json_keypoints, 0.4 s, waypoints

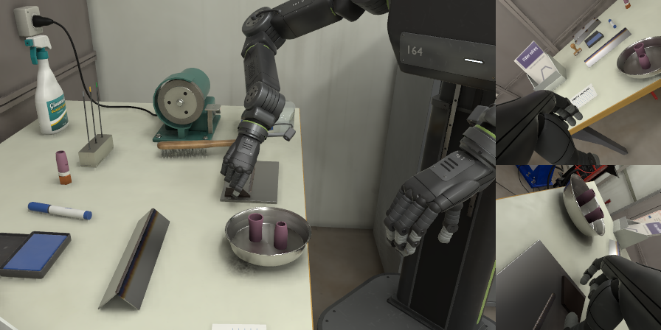R 422 -255 14, 20 -25 -95, 77 64 0, 27, tips 12 13 91, 15 67 91, 5 37 55, -9 35 48, -18 34 44. L 488 192 161, 0 0 -100, -85 53 0, 49, tips 13 -8 105, 18 -70 105, 3 -70 105, -10 -71 102, -23 -73 92. Camera 955 409 479, -59 -69 -43, -76 65 1
{"right": {"points": [397.5, -225.7, 127.6, 403.7, -270.3, 14.0, 439.7, -240.4, 13.8], "thumb": [12.3, 12.6, 90.9], "index": [14.8, 66.8, 91.4], "middle": [5.4, 37.3, 54.8], "ring": [-8.7, 35.1, 48.0], "little": [-18.0, 33.9, 43.9]}, "left": {"points": [487.9, 191.7, 280.8, 458.8, 210.0, 160.7, 517.5, 173.4, 160.9], "thumb": [12.6, -8.1, 104.6], "index": [18.0, -70.0, 105.4], "middle": [3.2, -69.8, 105.3], "ring": [-10.5, -70.8, 102.4], "little": [-22.8, -72.5, 91.5]}}

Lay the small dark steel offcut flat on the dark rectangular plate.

{"right": {"points": [422.9, -248.1, 209.1, 416.3, -280.0, 90.9, 455.1, -247.7, 90.8], "thumb": [12.4, 10.2, 90.8], "index": [12.9, 68.9, 91.4], "middle": [5.4, 36.5, 61.7], "ring": [-8.7, 33.8, 53.1], "little": [-17.4, 33.1, 47.4]}, "left": {"points": [488.0, 190.8, 281.0, 458.6, 209.7, 161.0, 517.5, 173.1, 160.9], "thumb": [12.7, -7.5, 104.6], "index": [18.0, -70.8, 105.1], "ring": [-10.5, -70.6, 102.4], "little": [-22.7, -72.6, 91.5]}}
